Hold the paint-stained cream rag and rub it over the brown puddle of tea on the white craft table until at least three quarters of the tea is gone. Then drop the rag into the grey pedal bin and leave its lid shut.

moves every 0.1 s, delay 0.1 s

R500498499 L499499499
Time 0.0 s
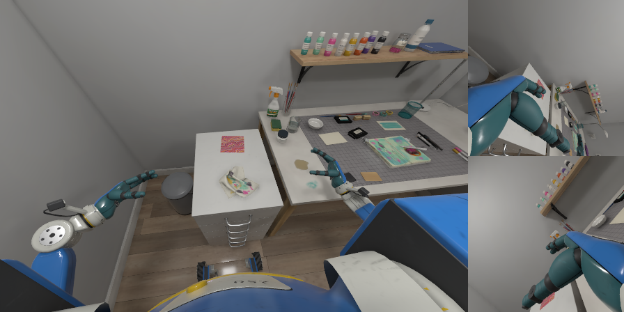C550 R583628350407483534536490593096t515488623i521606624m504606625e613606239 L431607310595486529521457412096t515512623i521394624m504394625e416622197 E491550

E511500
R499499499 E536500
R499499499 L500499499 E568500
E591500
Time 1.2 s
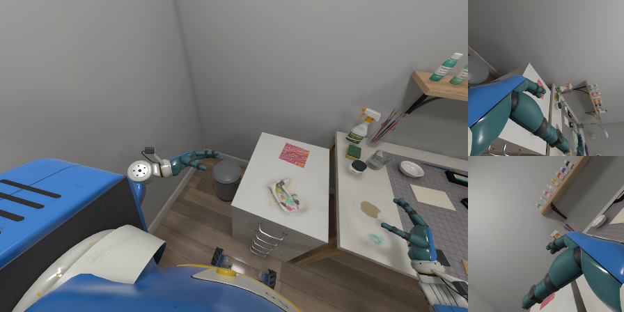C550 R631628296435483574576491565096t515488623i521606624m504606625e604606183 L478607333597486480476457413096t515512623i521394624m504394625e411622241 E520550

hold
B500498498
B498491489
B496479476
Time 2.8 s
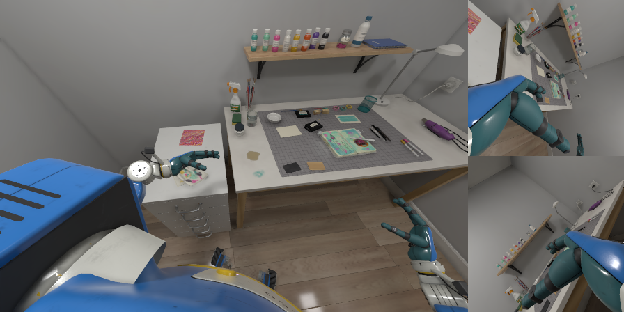C550 R629629296435482574576491565096t515488623i521606624m504606625e601606184 L477607334597487480476457413096t515512623i521394624m504394625e408622243 E520550

B499493490
hold
hold
hold
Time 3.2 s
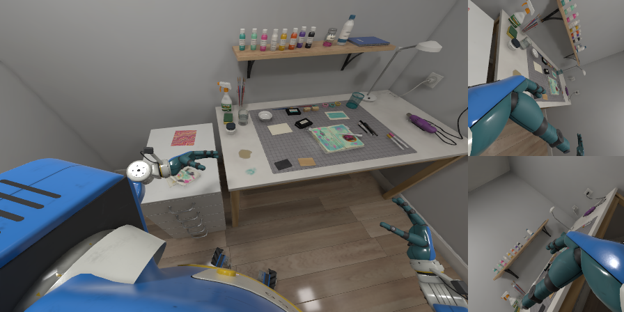C550 R630628296435483574576490565096t515488623i521606624m504606625e603606183 L477608334597486480476456413096t515512623i521394624m504394625e411622241 E520550

hold
hold
hold
hold
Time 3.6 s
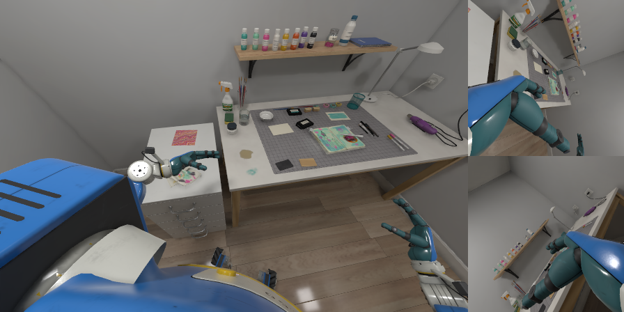C550 R631629296435482574576491565096t515488623i521606624m504606625e604606183 L478607333597487480476457413096t515512623i521394624m504394625e411622241 E520550

hold
R497498498 L498500501t500499500i500501500m500501500
R490500490498498498500 L496507505500497504500t500489501i500511501m500512500
R481503480496495495500 L495514510499494508500t500489503i500508502m500506500
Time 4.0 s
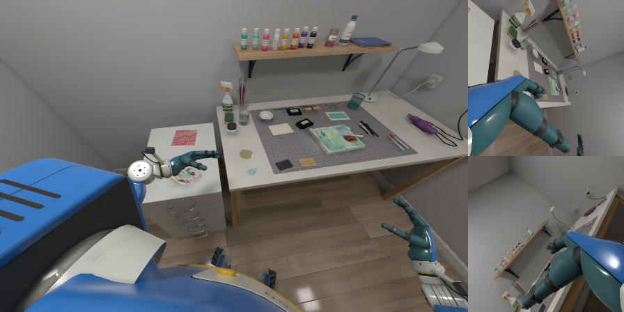C550 R629629294434484573575491565096t515488623i521606624m504606625e604605181 L478609334598488481478456413095t515508624i521399625m504397625e411622241 E520550

R472504469494492493500 L494521515499491511500t500494501i500504501
R467504463493491491500 L493526519499489514500t500496500i500502500m500501500
R464503460492491491500 L491528521499488515500t500484501i500511501m500507500
R464502460492491492500 L490527521498487515500t500499499i500502499m500505500
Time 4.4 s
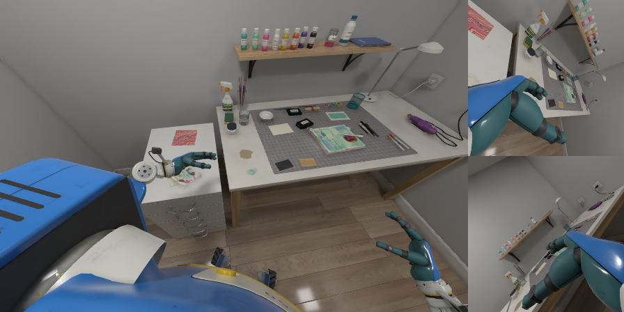C550 R616632280425499566566489575096t515488623i521606624m504606625e603595168 L475620343600507496500452412077t515497625i521407626m504403625e409621243 E520550

R464501461493491492500e494471470 L488526520498487515500t500494500i500504500m500504500
R466499463494491493500e493472473 L487525519498488515500t500507499i500496499m500501500
R472498470495493494500 L485524517499488515500m500499500
R479498478496494496500 L483524516499488516500m500499500
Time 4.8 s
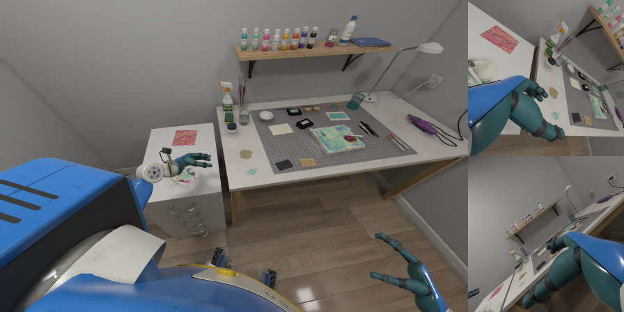C550 R602633264419514557556491582096t515488623i521606624m504606625e601583157 L470632352595528513526453416077t515498625i521407626m504407625e410621245 E520550

R489498488 L482523515498488515500
L481522515498488515500
L480520513498488515500
L478518511498488516500
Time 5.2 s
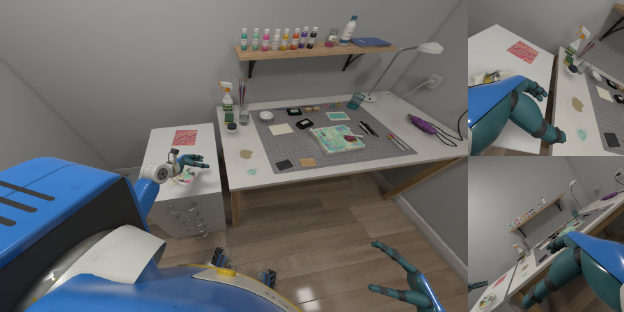C550 R600633261417516554553491584096t515488623i521606624m504606625e601581155 L461643359583549528550459424079t515500625i521406625m504406625e414624246 E520550

L477516510499488516500
R499499500500500499500 L476515509499488516500
L475513507498488515500
L474512506498487515500
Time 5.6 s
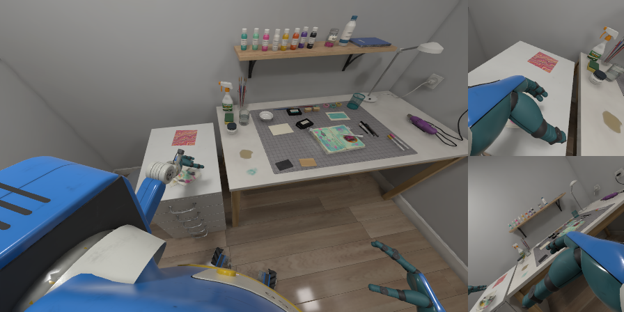C550 R600633261417516554553491584096t515488623i521606624m504606625e601581155 L451650363564566539570470435079t515500625i521406625m504406625e420626247 E520550

L474510505499487515500
L474508503499488515500
L474506501498488515500
L474504500498488515500
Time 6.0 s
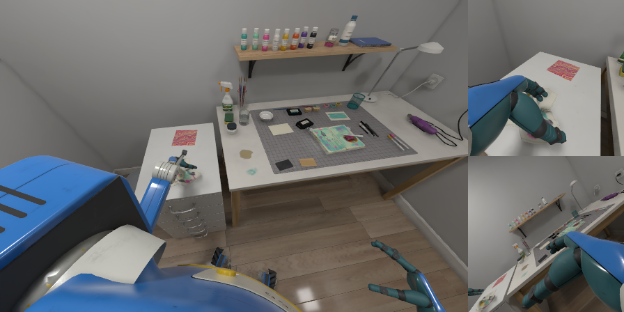C550 R600633261417516554553491584096t515488623i521606624m504606625e600581155 L439654364541579547585486450079t515500625i521406625m504406625e425628248 E520550

L474503500498488515500
L475503499498489515500
L480502499499491512500
L485501499500493509500
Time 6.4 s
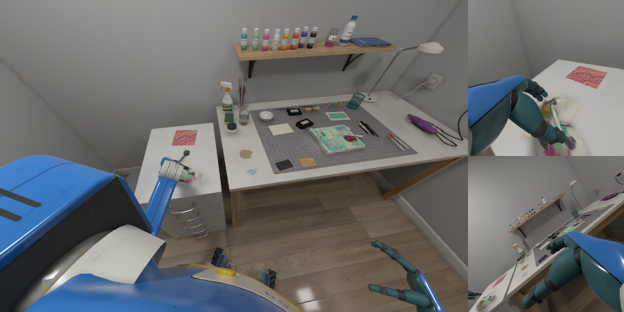C550 R600633261417516554553491584096t515488623i521606624m504606625e600581155 L428656364516586549593503464079t515500625i521406625m504406625e429629250 E520550

L492500499
hold
L499499500
hold
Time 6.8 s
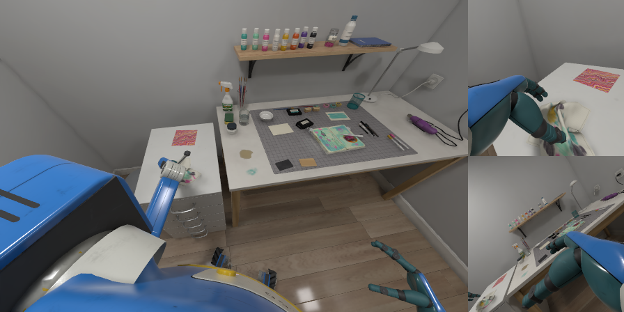C550 R600633261417516554553491584096t515488623i521606624m504606625e600581155 L426656364511586550594507467079t515500625i521406625m504406625e430629250 E520550

L499499500
hold
R499498499
L499499499
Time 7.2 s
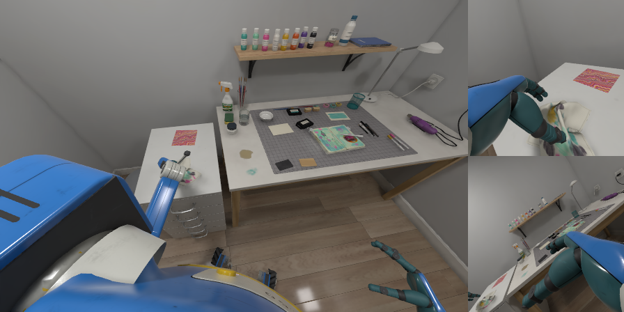C550 R600633261417516554553491584096t515488623i521606624m504606625e600580155 L426656364511586550594507467079t515500625i521406625m504406625e430629250 E520550

hold
hold
L499499500
hold
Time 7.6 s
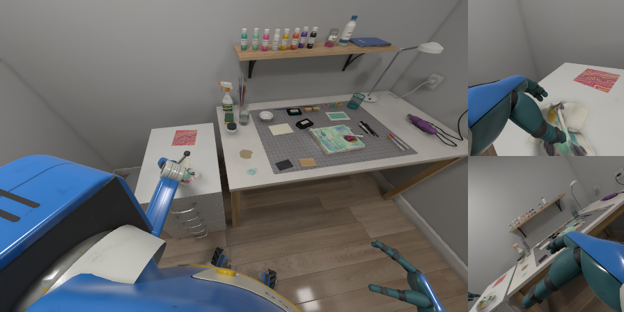C550 R600633261417516554553491584096t515488623i521606624m504606625e600580155 L426656364511586550594507467079t515500625i521406625m504406625e430629250 E520550

L499504502t500497500i500505500m500505500e497500503
L500515505e499500505
L500525509i500505500m500505500e497499508
L500531511t500497500i500505500m500505500e498499510
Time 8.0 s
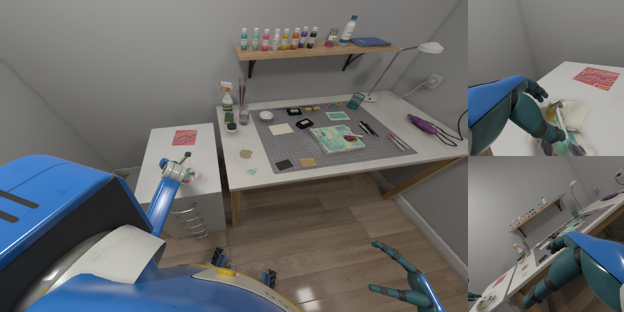C550 R600632261417516554553491584096t515488623i521606624m504606625e600580155 L426660366511586550594507467073t515498625i521410625m504410625e429629251 E520550

L499531510i500505500m500505500e500500510
L500525507i500505500m500505500e503501508
L500520504t500497500i500505500m500505500e504501506
L500516502i500505500m500505500e500500505
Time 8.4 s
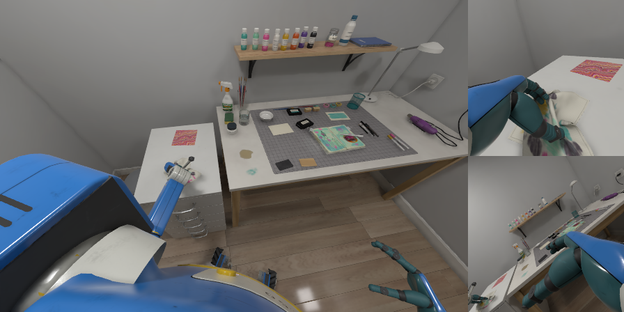C550 R600632261417516554553491584096t515488623i521606624m504606625e600580155 L426674370511586549594507467063t515495625i521417625m504417625e429629255 E520550

L500514501500500500500i500505500m500505500e496499505
L500514501t500497500i500505500m500505500e497499505
L499511501i500505500m500505500
Lt499497500i500505500m500505500
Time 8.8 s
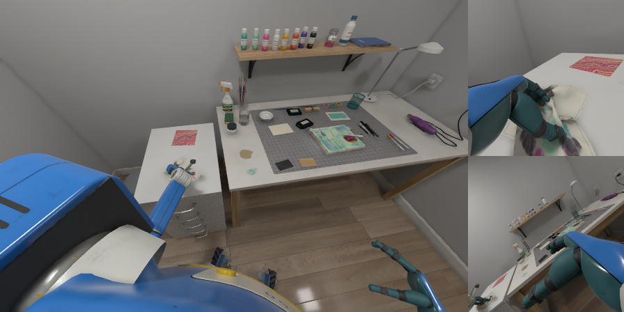C550 R599633261417516554553491584096t515488623i521606624m504606625e600580156 L426678371511586550594507467057t516493625i521422625m505421625e428629257 E520550

Lt499496500i500505500
Li500505500
Lt498495500i500505500
Li500505500
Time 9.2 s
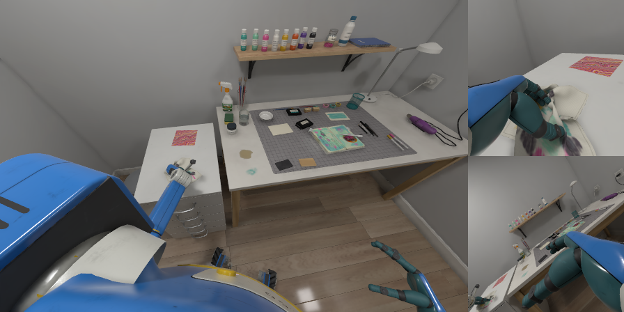C550 R599633261417516554553491584096t515488623i521606624m504606625e600581156 L426678371511586550594508466052t517493625i521429625m505422625e428629257 E520550

Li500505500
Lt498495500i500505500m499500501
Li500505500
L500506500t498495500i500506500
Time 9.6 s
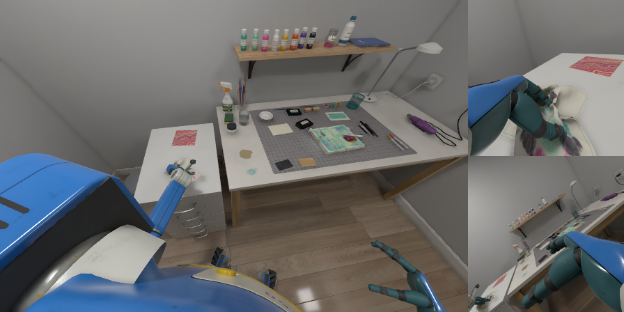C550 R599633261417516554553491584096t515488623i521606624m504606625e600580156 L426678371511586550594508467048t517492625i521435626m505422625e428629258 E520550

L499501500t498494500i500506500
L499499500t498494500i500506500m499500500
R499498501 L499499500t499494500i500506500
Lt500494500i500506500
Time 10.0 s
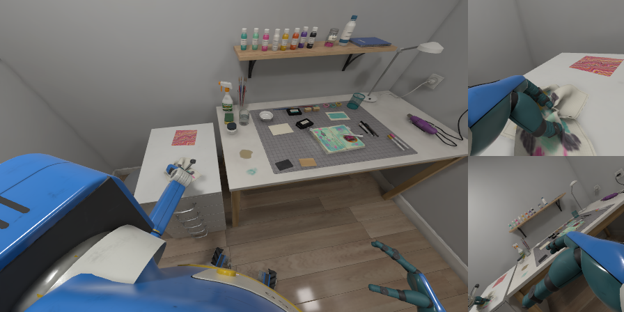C550 R599632261417516554553491584096t515488623i521606624m504606625e600580155 L426677370511586550594507467039t515486625i521442626m504422625e428629256 E520550

Lt500494499i500507499
Lt500493499i500507499
Lt500494500i500506499
Lt500495500i500505499
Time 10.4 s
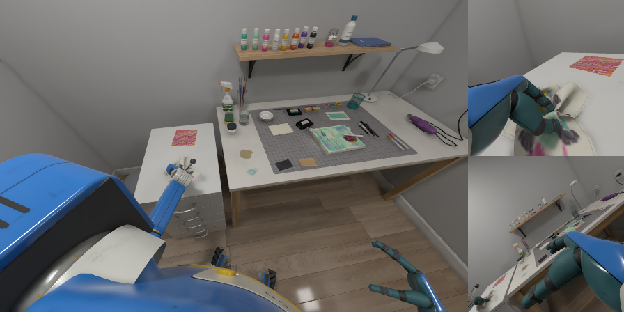C550 R600632261417516554553491584096t515488623i521606624m504606625e600580155 L426677370511586549594507467028t516478624i521449625m504422625e428629256 E520550

Lt500496500
Lt499495500
Lt499495500
Lt500495500
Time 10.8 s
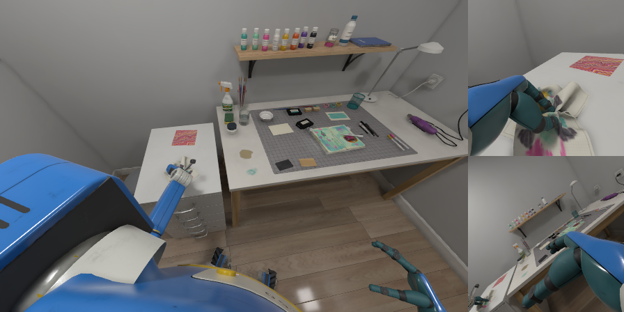C550 R600632261417516554553491584096t515488623i521606624m504606625e600580155 L426677370511586549594507467020t515472624i521453625m504422625e428629256 E520550

Lt500495500
Lt500495500
Lt500495500
Lt500495500
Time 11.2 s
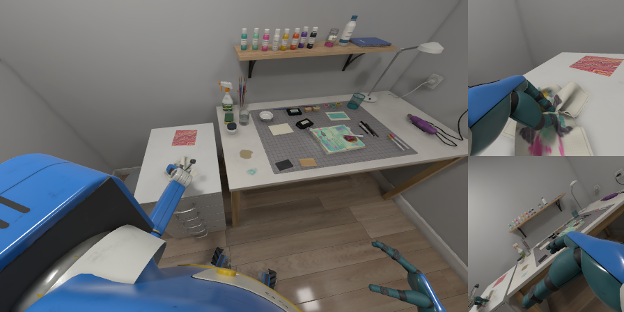C550 R600632261417516554553491584096t515488623i521606624m504606625e600580155 L426677370511586549594507467016t515468625i521453625m504422625e428629256 E520550

Lt500494500
Lt500494499
Lt500493499
L499494500t500493499
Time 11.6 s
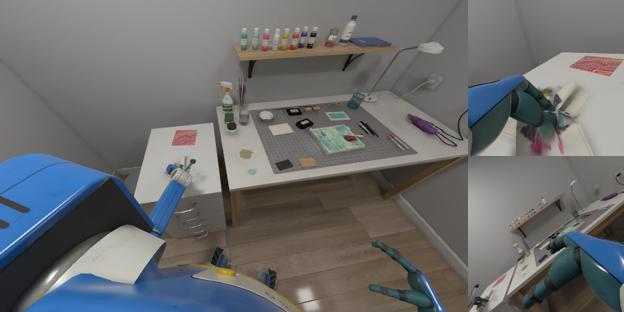C550 R600632261417516554553491584096t515488623i521606624m504606625e600580155 L426677370511586549594507467013t515465625i521451625m504422625e428629256 E520550

L499482500t500497499i500502499
L500472500t501486495i499510496m500504499
L502467501t503475489i497518491m500509498
L507463502500501499500t505466483i496524487m500512497e495498504
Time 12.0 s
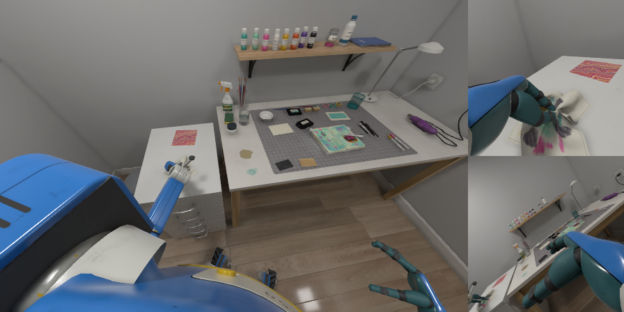C550 R600632261417516554553491584096t515488623i521606624m504606625e601580155 L427668370511586549594507467008t514462624i523451625m504426624e428629256 E520550

L513459505502504498500
L521457508503507497500t507470485m500504499
L528461511503508496500t510478489
L537468513504509496500t508487494i498511494
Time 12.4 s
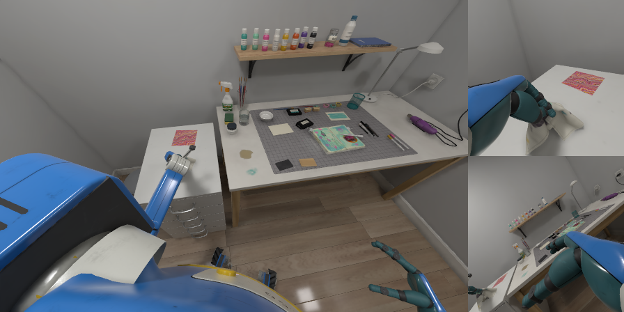C550 R600632261417516554553491584096t515488623i521606624m504606625e601580155 L436651374519584551591505459000t510444617i520463620m504432623e427628260 E520550

L543479515505511495500e507500515
L547488517505512494500t508486493m501504499e507500515
L547493518505512494500e509500516
L542496515504510495500
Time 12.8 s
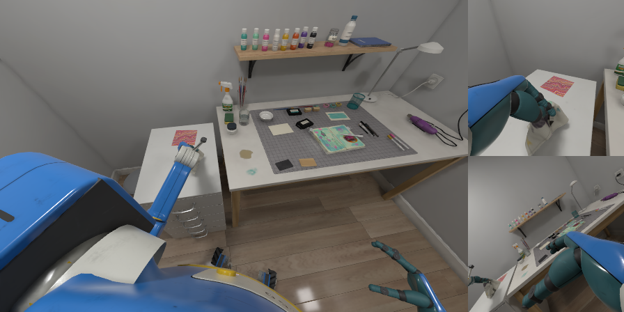C550 R600632261417516554553491584096t515488623i521606624m504606625e600580155 L453645380531579552585502447000t510444617i520461621m504431623e429628264 E520550

L533496512504508496500
L521497507503506497500
L509497503
hold
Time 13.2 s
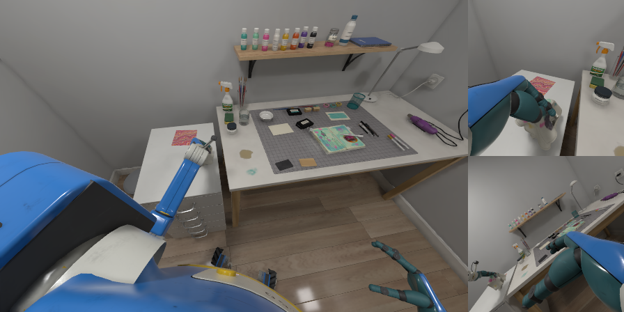C550 R600632261417516554553491584096t515488623i521606624m504606625e600580155 L466643385541575552578501438000t510443617i520461621m504431623e433628269 E520550

hold
hold
hold
hold
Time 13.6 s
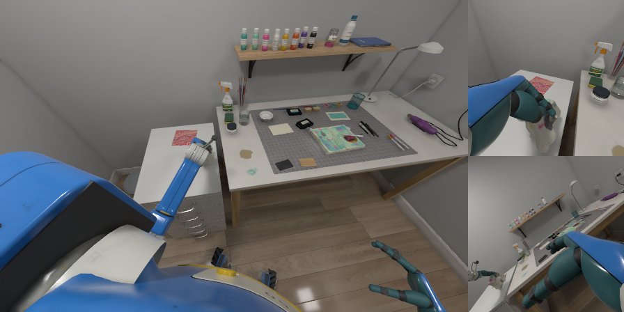C550 R600632261417516554553491584096t515488623i521606624m504606625e600580155 L466643385541575552578501438000t510443617i520461621m504431623e433628269 E520550

hold
hold
hold
hold
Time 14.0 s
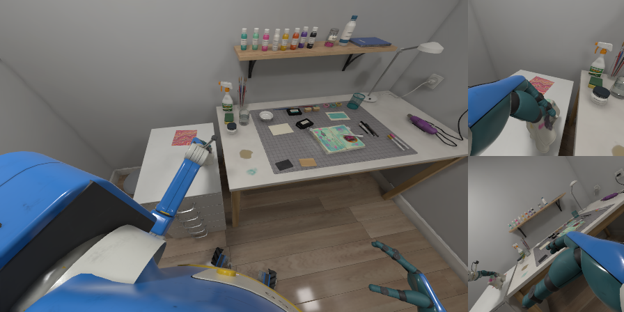C550 R600632261417516554553491584096t515488623i521606624m504606625e600580155 L466643385541575552578501438000t510443617i520461621m504431623e433628269 E520550

hold
hold
hold
hold
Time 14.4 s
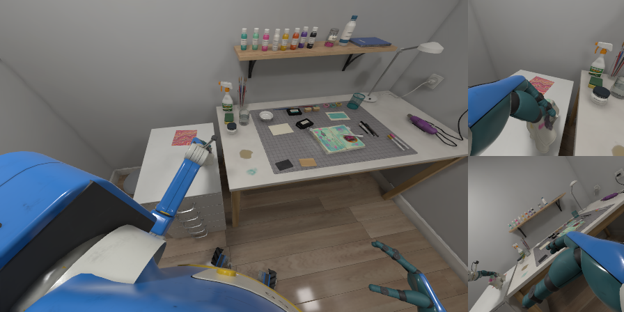C550 R600632261417516554553491584096t515488623i521606624m504606625e600580155 L466643385541575552578501438000t510443617i520461621m504431623e433628269 E520550

hold
hold
hold
hold
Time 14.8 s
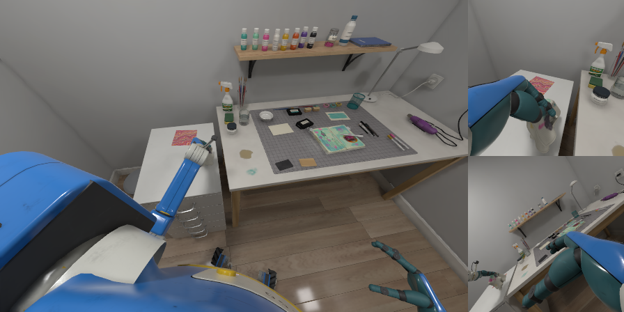C550 R600632261417516554553491584096t515488623i521606624m504606625e600580155 L466643385541575552578501438000t510443617i520461621m504431623e433628269 E520550

hold
hold
hold
L511502504501502499500
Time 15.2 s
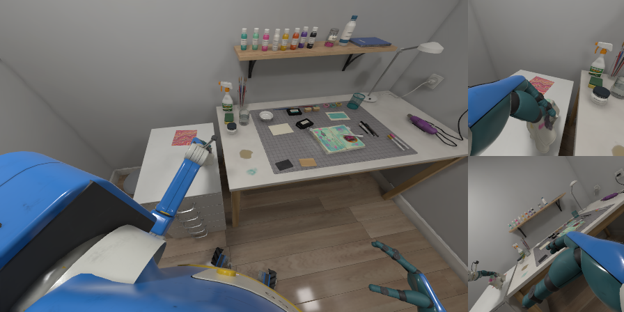C550 R600632261417516554553491584096t515488623i521606624m504606625e600580155 L466643385541575552578501438000t510443617i520461621m504431623e433628269 E520550

L525504509502505497500
L537506514503507496500
L544508517504508496500e515498517
L548510518504510495500e514496520
